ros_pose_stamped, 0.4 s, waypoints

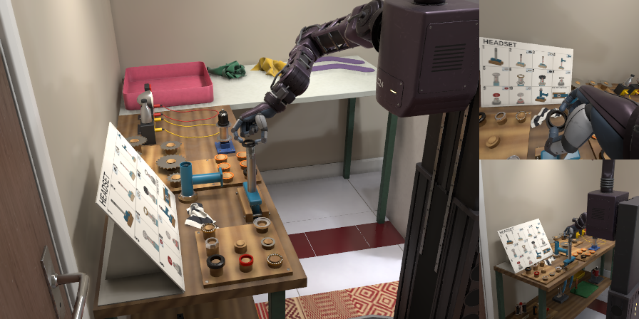R 399 -186 1021, 25 43 -87, 86 -51 -1, 20, tips 14 16 91, 14 60 92, 6 37 53, -9 36 47, -18 35 43. Base. Camera 611 913 1557, -15 -88 -46, -98 19 -4
pose: {position: {x: 0.3993, y: -0.1860, z: 1.0208}, orientation: {x: -0.840, y: -0.477, z: -0.224, w: 0.130}}
gripper: {position: 0.0201}
thumb: {thumb_x: 0.0139, thumb_y: 0.0160, thumb_z: 0.0912}
index: {index_x: 0.0142, index_y: 0.0600, index_z: 0.0924}
middle: {middle_x: 0.0056, middle_y: 0.0374, middle_z: 0.0532}
ring: {ring_x: -0.0086, ring_y: 0.0357, ring_z: 0.0468}
little: {little_x: -0.0183, little_y: 0.0348, little_z: 0.0426}
base: {forward: 0.0000, left: 0.0000, turn_left: 0.000}

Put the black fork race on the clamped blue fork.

pose: {position: {x: 0.3866, y: -0.2211, z: 1.0105}, orientation: {x: -0.840, y: -0.478, z: -0.224, w: 0.128}}
gripper: {position: 0.0051}
thumb: {thumb_x: 0.0137, thumb_y: 0.0204, thumb_z: 0.0899}
index: {index_x: 0.0151, index_y: 0.0529, index_z: 0.0902}
middle: {middle_x: 0.0056, middle_y: 0.0375, middle_z: 0.0532}
ring: {ring_x: -0.0090, ring_y: 0.0360, ring_z: 0.0464}
little: {little_x: -0.0180, little_y: 0.0348, little_z: 0.0426}
